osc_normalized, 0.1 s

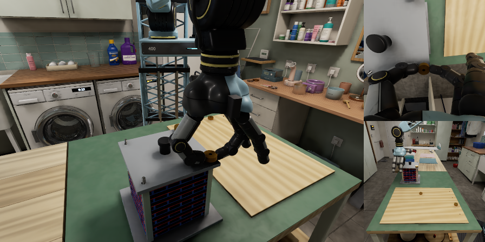R 903 100 174, 0 0 -100, -23 97 0, 22, tips 0 -25 157, 30 106 171, 0 20 160, -30 106 171. Base. Camera 1213 17 413, -89 7 -44, 7 100 1

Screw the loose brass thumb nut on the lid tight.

[0.005, -0.003, 0.001, 0.002, -0.006, -0.266, 0.91, 0.000, 0.000, 0.000, 0.000, 0.000, 0.000, 0.000, 0.000, 0.000, 0.000, -0.013, 0.002, 0.000, 0.000, 0.000]
